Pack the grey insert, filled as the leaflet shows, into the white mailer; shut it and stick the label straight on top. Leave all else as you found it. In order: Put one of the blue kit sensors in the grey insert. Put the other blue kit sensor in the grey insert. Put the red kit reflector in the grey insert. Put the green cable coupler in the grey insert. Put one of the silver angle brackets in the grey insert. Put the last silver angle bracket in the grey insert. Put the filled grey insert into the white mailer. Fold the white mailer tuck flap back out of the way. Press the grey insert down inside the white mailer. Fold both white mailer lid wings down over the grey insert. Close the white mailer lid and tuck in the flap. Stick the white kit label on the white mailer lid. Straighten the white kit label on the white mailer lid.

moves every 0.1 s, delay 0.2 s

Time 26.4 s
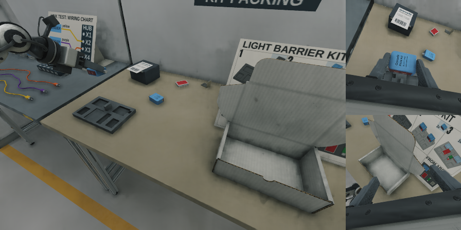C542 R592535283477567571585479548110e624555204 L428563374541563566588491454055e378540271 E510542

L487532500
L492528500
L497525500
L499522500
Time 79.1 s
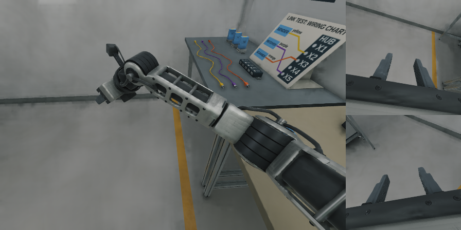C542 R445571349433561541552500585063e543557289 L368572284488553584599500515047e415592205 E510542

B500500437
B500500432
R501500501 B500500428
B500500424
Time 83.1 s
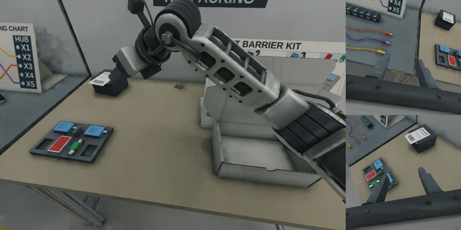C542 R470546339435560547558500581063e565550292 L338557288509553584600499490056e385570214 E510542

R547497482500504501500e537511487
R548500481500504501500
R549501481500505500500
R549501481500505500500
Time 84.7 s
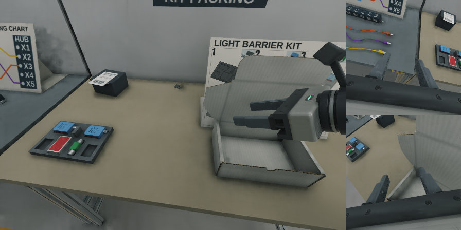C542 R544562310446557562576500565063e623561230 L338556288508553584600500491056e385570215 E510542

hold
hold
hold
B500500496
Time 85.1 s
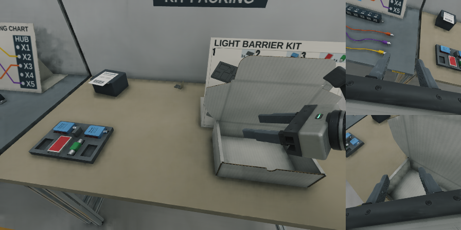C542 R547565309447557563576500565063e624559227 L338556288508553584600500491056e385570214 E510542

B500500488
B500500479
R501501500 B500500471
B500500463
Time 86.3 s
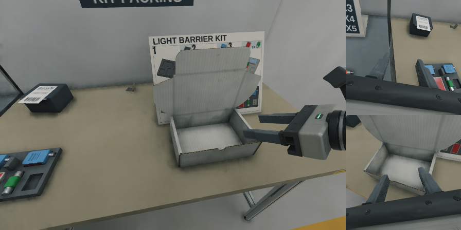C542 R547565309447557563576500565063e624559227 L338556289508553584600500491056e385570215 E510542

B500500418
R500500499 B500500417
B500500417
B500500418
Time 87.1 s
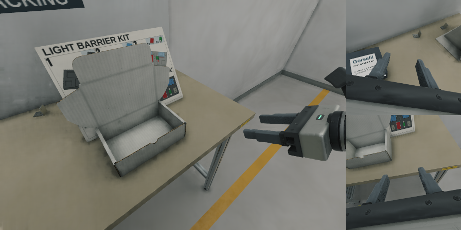C542 R547565308448557563577500564063e624559226 L338556289508553584600500491056e385570215 E510542

B500500435
B500500441
R499500501 B500500448
L500500499 B500500455
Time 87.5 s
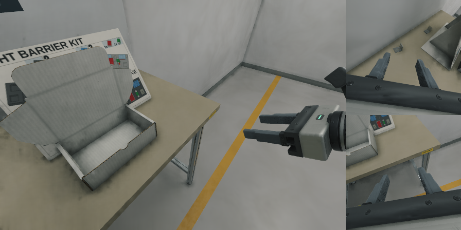C542 R547565308448557563577500564063e624559226 L338556289508553584600500491056e385570215 E510542

B500500462
B500500470
L499500499 B500500478
R500500500500499500500 L499500499 B500500487
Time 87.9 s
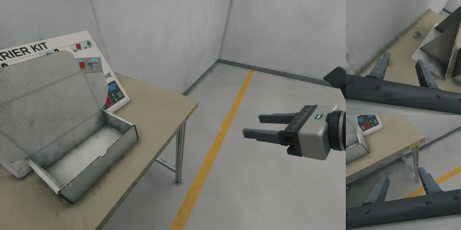C542 R547565309448557563577500564063e624559227 L338556289508553584600500491056e385570215 E510542

R499500500 L499500499 B500500495
L500500499
hold
hold
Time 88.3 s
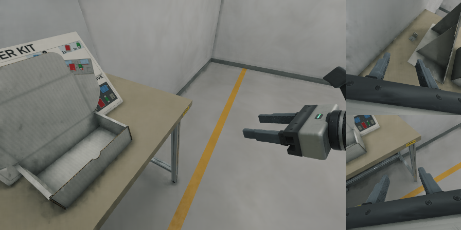C542 R547565309447557563576500565063e624559227 L338556288508553584600500491056e385570214 E510542

L502503502
L509516512500503500500
L516530524500506500500
L519536530500508500500
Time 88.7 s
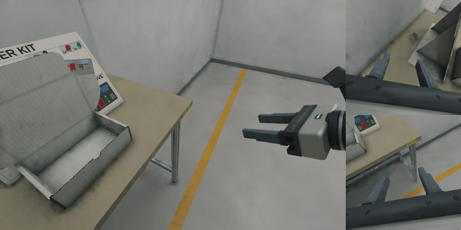C542 R547565309447557563576500565063e624559227 L340559290509553584599500489056e386572215 E510542

L518533532500508500500
L515527534500509500500
L511521536500509500500
L507516539500510500500
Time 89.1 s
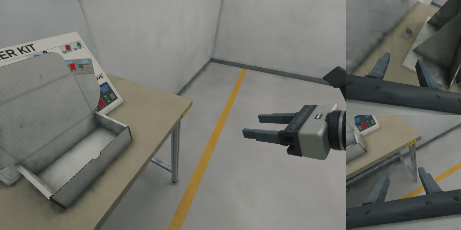C542 R547565309447557563576500565063e624559227 L347573304519553582597500477056e387576219 E510542

L505512540500510500500
L505510540500510500500
L506509539500509500500
L508507537501507500500
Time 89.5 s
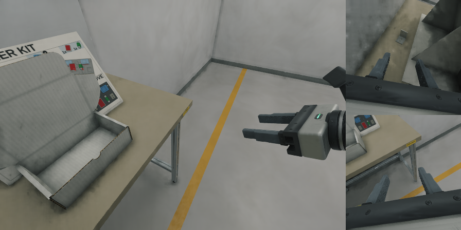C542 R547565309447557563576500565063e624559227 L350579321532553578593499463056e382572231 E510542

L510505535501506500500
L511504534500505500500
L512503533500504500500
L514502532500503500500
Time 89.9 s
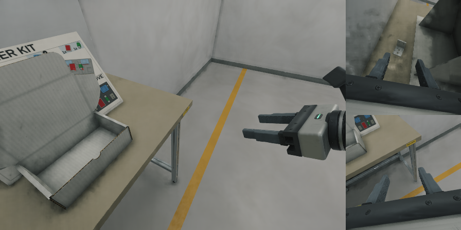C542 R547565309447557563576500565063e624559227 L354582337540553575589499454056e379567242 E510542

L515502531500503500500
L515502531500504500500e502493526
L513502529500503500500
L508500519
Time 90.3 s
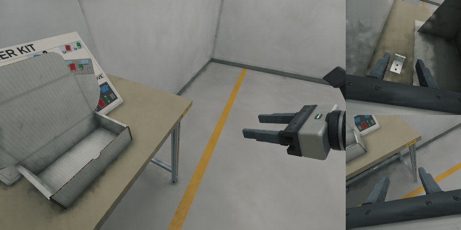C542 R547565309447557563576500565063e624559227 L360583351544553573586499449056e378564253 E510542

hold
hold
hold
L502512503500501501500
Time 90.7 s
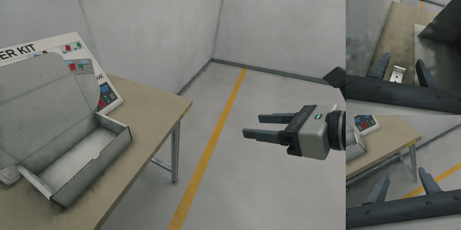C542 R547565309447557563576500565063e624559227 L362583355545553572585499448056e379562257 E510542

L504522505
L503523505501501500500
L501519503
L501516502
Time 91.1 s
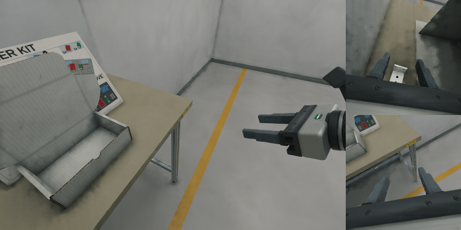C542 R547565309447557563576500565063e624559227 L363590357545553572585500447056e380565259 E510542

L501513501
L500508500
hold
hold
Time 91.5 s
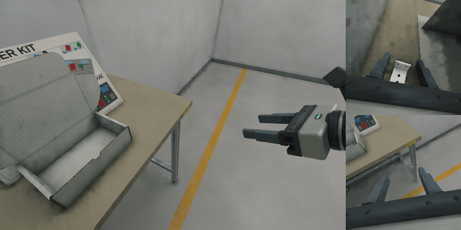C542 R547565309447557563576500565063e624559227 L364596357545553572584500446056e382567260 E510542

L500499500500500501467
hold
hold
L500500500
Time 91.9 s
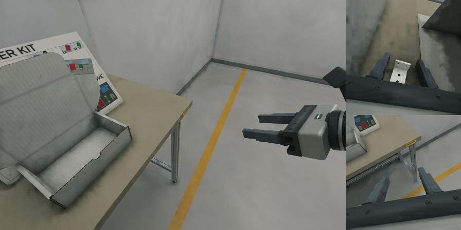C542 R547565309447557563576500565063e624559227 L363595357545553572584501446056e382567260 E510542

hold
hold
hold
hold
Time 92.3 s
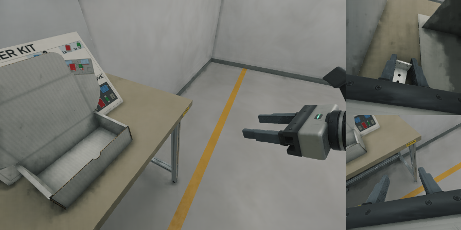C542 R547565309447557563576500565063e624559227 L363595357545553572584501446029e382567260 E510542

hold
L500500500500500500490
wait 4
L498489497
L497478494
L494476489
L492480485500499499500
L489486477500498499500
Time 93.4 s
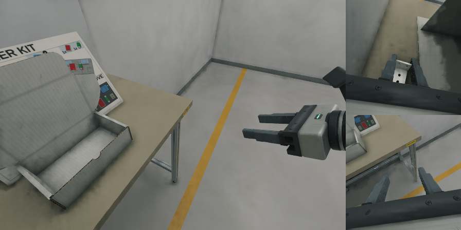C542 R547565309447557563576500565063e624559227 L362590356545553572585501447029e380564257 E510542

L487491470500497500500
L485494466500496500500
L485494466500496500500e502510476
L486494465500496500500
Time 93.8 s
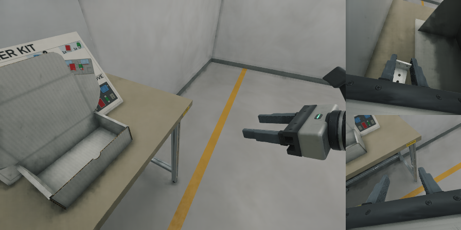C542 R547565309447557563576500565063e624559227 L357584345542553574587501450029e378565246 E510542

L487495464500495500500
L489496462499493500500
L491495460499492499500
L493494457500491499500
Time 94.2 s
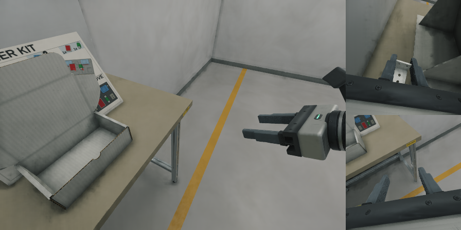C542 R547565309447557562576500565063e624559227 L351582329536553577590501457029e380570235 E510542

L494494456500490500500
L493492460500489500500
L491487467500489500500
L486479480500490501500
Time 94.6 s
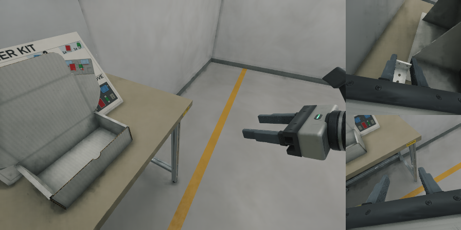C542 R547565309447557562576500565063e624559227 L348579311525553581595501470029e386575220 E510542

L480471492499491503500
L475464502498491503500
L474462507499492503500
L484475506499495502500
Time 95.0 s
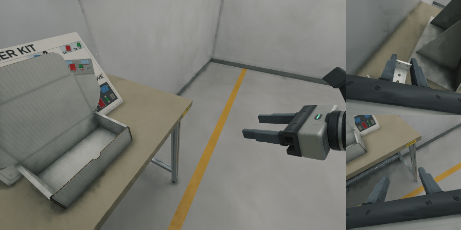C542 R547565309447557563576500565063e624559227 L341569304511555583599503484029e384570218 E510542

hold
L499500500
hold
hold
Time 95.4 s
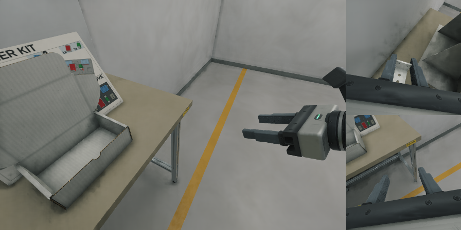C542 R547565309447557563576500565063e624559227 L336560305505556583599505491029e381566220 E510542

B500500505
B500500514
B500500524
B500500533
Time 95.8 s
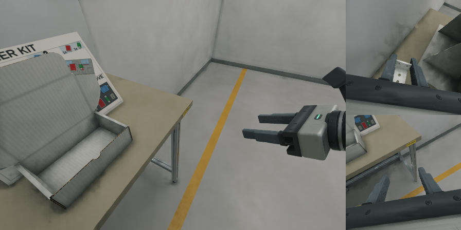C542 R547565309447557563576500565063e624559228 L335560305505556583599505491029e381566219 E510542

L499500499 B500500542
R499500500 L499500499500499500500 B500500551
B500500559
L500500499 B500500565
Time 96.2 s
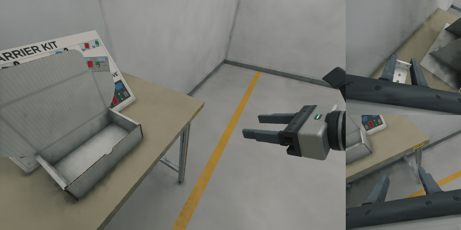C542 R547565309447557562576500565063e624560230 L335560305505556583599505491029e381566218 E510542

R500500501 B500500570
B500500575
R500500500 B500500578
B500500580
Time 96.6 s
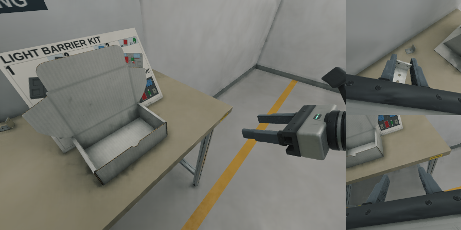C542 R546565309447557562576500565063e623560231 L335560305504556583599505491029e381566217 E510542

B500500582
B500500582
B500500580
B500500576
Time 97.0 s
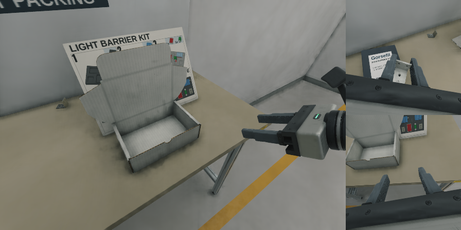C542 R546565309447557562576500565063e623560232 L335560305504556583599505491029e381566216 E510542

B500500573
B500500568
B500500562
B500500554
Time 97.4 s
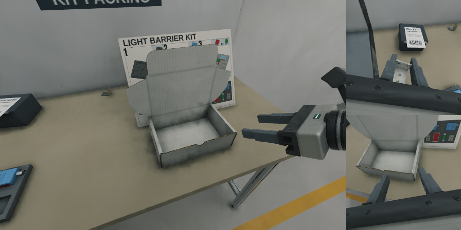C542 R546565309447557562576500565063e623560231 L335560305504556583599505491029e381566217 E510542

B500500547
B500500538
L500500501 B500500529
R501500500 B500500519
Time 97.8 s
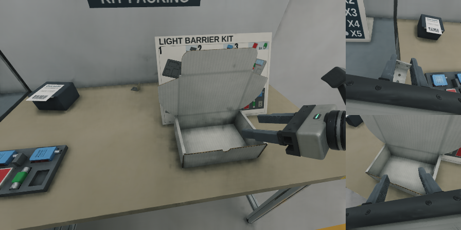C542 R546565309447557562576500565063e624560229 L335560305504556583599505491029e381566219 E510542

L501499501 B500500509
R501500499 L501499501
hold
hold
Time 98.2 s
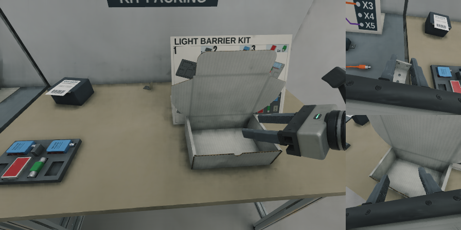C542 R547565309447557563576500565063e624560227 L335560305504556583599505491029e381566220 E510542

hold
L520509499499497501500
L541517498498494503500
L551521497499492504500
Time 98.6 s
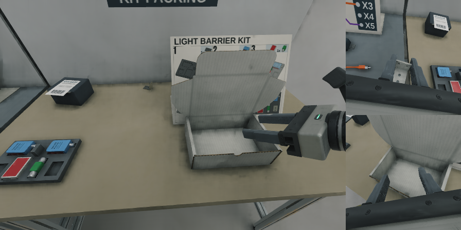C542 R547565309447557563576500565063e624559227 L336560305504556583600505492029e382568218 E510542

L551521498499492503500
L550521498498493502500
L549521498497493502500
L547521498498494503500
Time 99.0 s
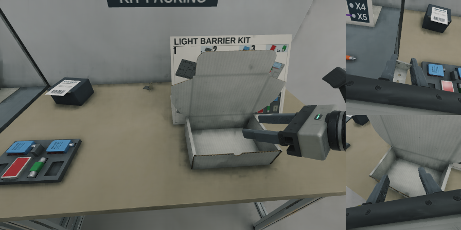C542 R547565309447557563576500565063e624559227 L357569305491558581599511504029e394578207 E510542

L542522498498494502500
L530523498498496501500
L518524499499498501500
L508525500
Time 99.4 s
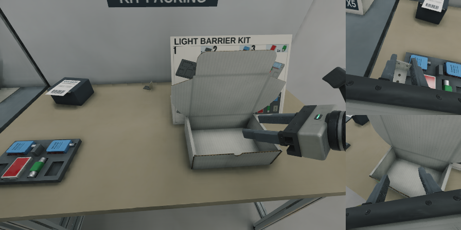C542 R547565309447557563576500565063e624559227 L376579304481560578598514513029e405584201 E510542

L502523500
L500515500
hold
hold
